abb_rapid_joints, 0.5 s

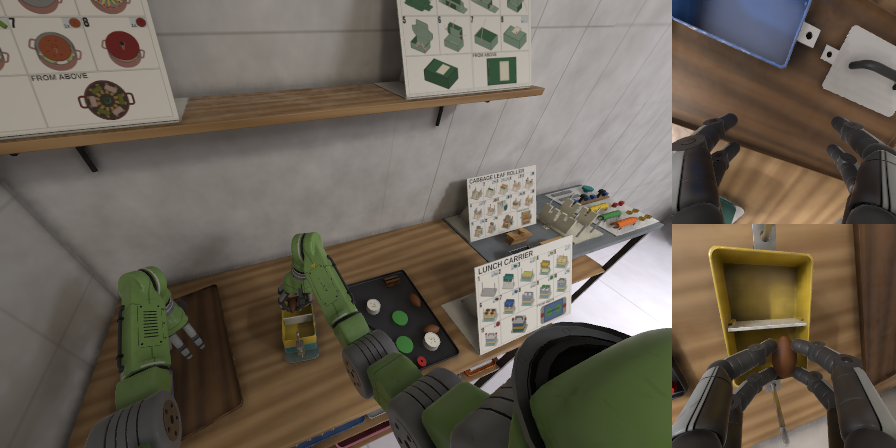R joints -10 24 15 68 149 128 66, 590 -44 969, 3 26 -97, 12 96 26, 14, tips 19 -14 147, 18 16 147, -18 17 147, -18 -16 147. L joints 10 18 37 44 138 123 -21, 594 283 951, 0 0 -100, 86 52 0, 105, tips 18 61 147, 18 -60 147, -18 -61 147, -18 61 147. Torso joints 833. Base. Camera 116 -28 1689, 72 -25 -65, -32 -95 0
T_ROB_R: MoveAbsJ [-10.2,24.4,14.7,68.1,149.2,127.6,65.8], vmax, fine, tool0;
T_ROB_R: g_MoveTo 14.4;
T_ROB_R: Set_thumb [18.7,-14.4,146.8];
T_ROB_R: Set_index [18.4,16.0,146.6];
T_ROB_R: Set_middle [-18.4,16.9,146.8];
T_ROB_R: Set_ring [-18.4,-16.5,146.8];
T_ROB_L: MoveAbsJ [9.5,17.9,37.4,43.7,137.7,122.5,-20.8], vmax, fine, tool0;
T_ROB_L: g_MoveTo 105.0;
T_ROB_L: Set_thumb [18.4,60.8,146.7];
T_ROB_L: Set_index [18.4,-60.2,147.2];
T_ROB_L: Set_middle [-18.4,-60.9,146.6];
T_ROB_L: Set_ring [-18.4,60.7,146.5];
Set_torso [832.6];
Set_base [0.0,0.0,0.0];

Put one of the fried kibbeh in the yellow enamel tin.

T_ROB_R: MoveAbsJ [-10.0,24.7,11.4,66.7,154.4,119.9,69.4], vmax, fine, tool0;
T_ROB_R: g_MoveTo 0.0;
T_ROB_R: Set_thumb [18.6,-9.6,145.0];
T_ROB_R: Set_index [18.4,9.1,144.5];
T_ROB_R: Set_middle [-18.4,8.2,144.3];
T_ROB_R: Set_ring [-18.4,-8.6,144.1];
T_ROB_L: g_MoveTo 105.3;
T_ROB_L: Set_thumb [18.4,60.9,146.7];
T_ROB_L: Set_index [18.4,-59.9,147.1];
T_ROB_L: Set_middle [-18.4,-60.2,146.2];
T_ROB_L: Set_ring [-18.4,61.1,146.5];
Set_base [0.0,0.1,0.0];
